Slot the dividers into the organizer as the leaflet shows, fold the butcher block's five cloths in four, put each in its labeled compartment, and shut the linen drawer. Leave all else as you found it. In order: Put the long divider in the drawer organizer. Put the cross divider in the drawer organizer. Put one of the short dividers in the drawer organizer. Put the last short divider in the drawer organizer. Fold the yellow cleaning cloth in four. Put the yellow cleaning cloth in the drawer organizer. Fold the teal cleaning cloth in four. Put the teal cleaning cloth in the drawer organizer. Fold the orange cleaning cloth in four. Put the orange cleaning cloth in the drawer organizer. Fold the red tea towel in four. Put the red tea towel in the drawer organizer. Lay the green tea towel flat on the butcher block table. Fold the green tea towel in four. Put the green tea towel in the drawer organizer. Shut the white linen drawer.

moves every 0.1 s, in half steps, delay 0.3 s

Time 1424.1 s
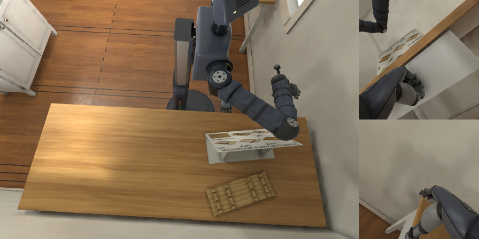C573 R664725363517598500598483502096t515488623i521605624m504606626r488607622l472604602e607655289 L586795347496561421503579561002t515462624i521444625m504447624r487443622l473441609e554750459

L497506486i501497500m500490504
Li501496501m500489505
L498504489t500504500i501492501m500484505r500496500l500496500
L498504499t500513500i500482501m500479503r500491500l500491500
L499502512t500520500i501473500m500463502r500480500l500483501
L499496526t500525500i500466498m500458499r500475500l500477501
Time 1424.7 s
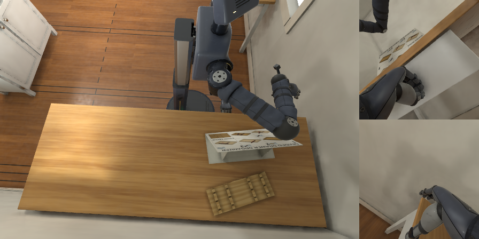C573 R664725363517599500598483502096t515488623i521605624m504606626r488607622l472604602e607655289 L587795347497561421503579561000t515462624i521446624m505449623r487443622l473441609e554750458

L500494536500502500500t500527500i499459495m500454496r500478501l499474498
L500494543t500527500i498456492m500458493r500478500l499477494
L501496552t500522499i499463489m500462491r500479500l500483493
L504496555t500513498i500495500m500491500r500485499l500489495e497494551
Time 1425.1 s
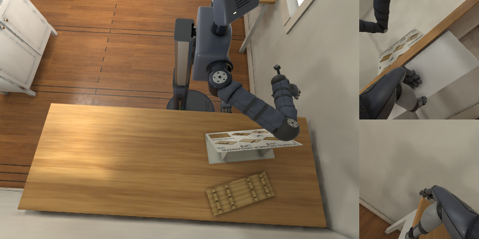C573 R664725362517599500598483502096t515488623i521605624m504606626r488607622l472604602e607655289 L587795352496561421503579561055t515485625i522416624m505415625r487420622l472419611e553750463

L504492555i501513506m500510505r500491499l500493497
L502490554t500502499i501516508r500496499l500496498
L503488553m500511504r500497500
L501486552t500501500
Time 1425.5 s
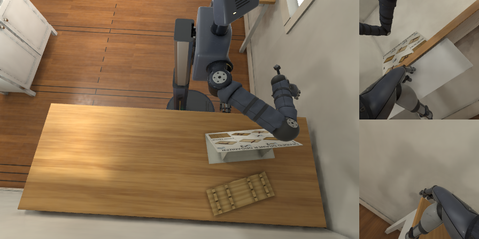C573 R664725362517598500598483502096t515488623i521605624m504606626r488607622l472604602e607655289 L587794361496562421503579562096t515510624i520378616m504376618r487398622l472400605e552750470

L501484552
L503482553
L504482551e498484547
L503484545
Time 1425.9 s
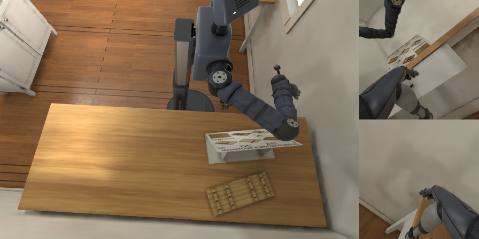C573 R664725362517599500598483502096t515488623i521605624m504606626r488607622l472604602e607655289 L588791372496562421503579562096t515512623i521394624m505393625r487393622l472396603e550747480

L502486540
L501488534
L500490529
L502492523
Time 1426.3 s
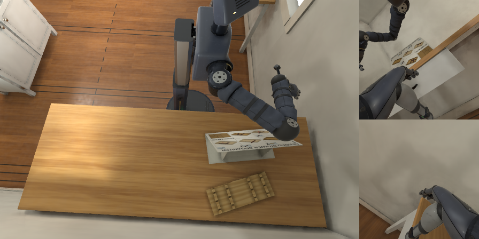C573 R664725362517599500598483502096t515488623i521605624m504606626r488607622l472604602e607655289 L588788383496562421503579562096t515512623i521394624m505394625r487393622l472396602e548744490

L502494518
L501496513
L499496512
hold
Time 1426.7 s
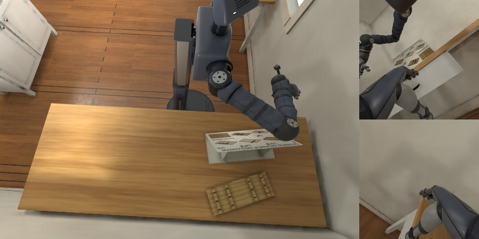C573 R664725362517599500598483502096t515488623i521605624m504606626r488607622l472604602e607655289 L589785390496562421503579562096t515512623i521394624m505394625r487393622l472396602e547742495

hold
L500500500
hold
hold
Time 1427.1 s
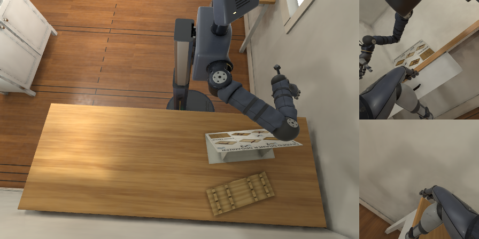C573 R664725362517599500598483502096t515488623i521605624m504606626r488607622l472604602e607655289 L589785392496562421503579561096t515512623i521394624m505394625r487393622l472396602e547741496

hold
hold
hold
hold
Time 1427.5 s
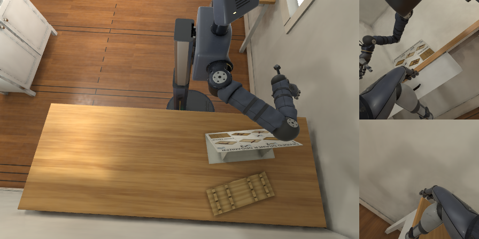C573 R664725362517599500598483502096t515488623i521605624m504606626r488607622l472604602e607655289 L589785392496562421503579561096t515512623i521394624m505394625r487393622l472396602e547741496

hold
hold
hold
hold
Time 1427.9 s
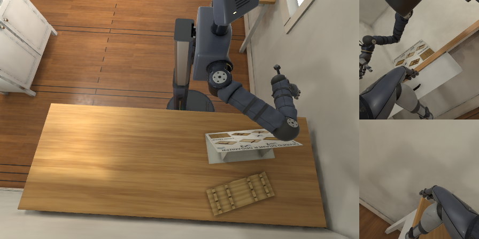C573 R664725362517599500598483502096t515488623i521605624m504606626r488607622l472604602e607655289 L589785392496562421503579561096t515512623i521394624m505394625r487393622l472396602e547741496

done
